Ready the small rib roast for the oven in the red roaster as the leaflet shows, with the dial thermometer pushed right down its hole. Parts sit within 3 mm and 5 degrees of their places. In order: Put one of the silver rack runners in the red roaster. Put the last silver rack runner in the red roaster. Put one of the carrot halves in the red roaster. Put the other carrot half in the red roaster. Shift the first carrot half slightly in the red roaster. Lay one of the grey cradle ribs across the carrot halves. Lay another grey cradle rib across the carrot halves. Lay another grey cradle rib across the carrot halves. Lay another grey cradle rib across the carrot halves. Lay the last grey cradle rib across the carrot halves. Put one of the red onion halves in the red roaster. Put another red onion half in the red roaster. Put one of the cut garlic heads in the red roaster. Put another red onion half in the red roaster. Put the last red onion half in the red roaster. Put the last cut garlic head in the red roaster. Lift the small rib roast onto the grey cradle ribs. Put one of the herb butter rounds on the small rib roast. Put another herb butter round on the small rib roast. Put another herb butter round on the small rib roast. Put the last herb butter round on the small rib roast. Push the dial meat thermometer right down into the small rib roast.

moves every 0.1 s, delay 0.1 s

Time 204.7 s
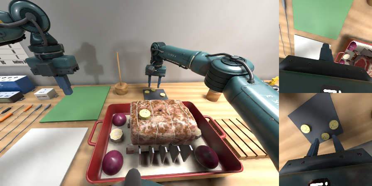C535 R526577378500600500402500520044e564527313 L437550321499600499600501510000e386513270 E497534

R500512500
R500506500
hold
hold
R499500500500500500483
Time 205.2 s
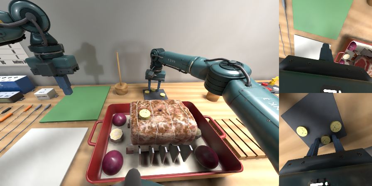C535 R526582378500600500402500520044e565529313 L437550321499600499600501510000e386513270 E497534

hold
R500500500
hold
hold
hold
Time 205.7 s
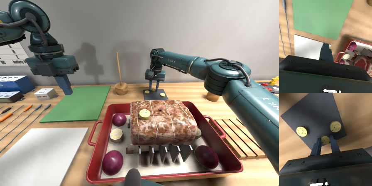C535 R526582378500600500402500520028e564529313 L437550321499600499600501510000e386513270 E497534

R500492500
R500482499
R500469494
R501461488
R502459478
